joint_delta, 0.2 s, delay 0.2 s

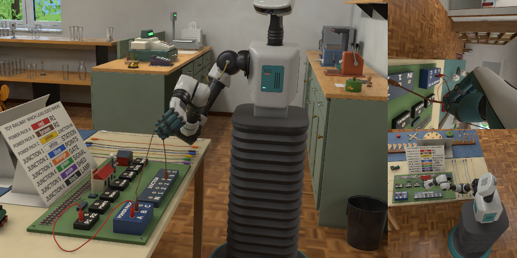R joints 15 28 134 13 -86 -39, 490 -349 983, 46 -59 -67, 79 62 0, 0, tips 16 43 124, 22 51 126, 4 44 123, -13 48 122, -28 49 109. Torso joints 293. Base. Camera 1947 34 1416, -95 -18 -26, -19 98 2

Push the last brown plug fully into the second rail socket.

R499500500499500500500t500514495i498490496m500500500r500498499l500501500 B500500500
